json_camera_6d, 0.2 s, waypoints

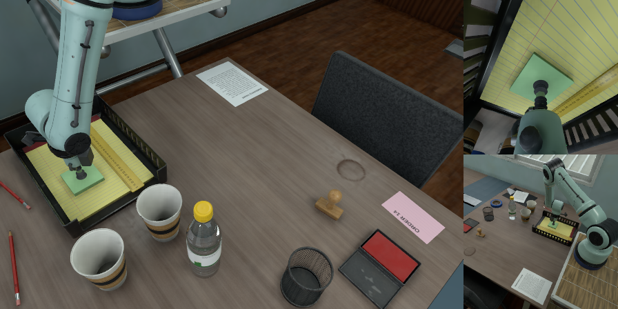R -364 52 807, -5 67 75, -4 -75 66, 0. Camera 673, 5 -67 -74
{"arm": {"position": [-0.364, 0.052, 0.807], "rotation": [-0.998, 0.000, -0.062, -0.042, -0.746, 0.664], "gripper": 0.000}}

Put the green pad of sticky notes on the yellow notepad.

{"arm": {"position": [-0.365, 0.055, 0.809], "rotation": [-0.998, 0.001, -0.062, -0.041, -0.746, 0.664], "gripper": 0.040}}
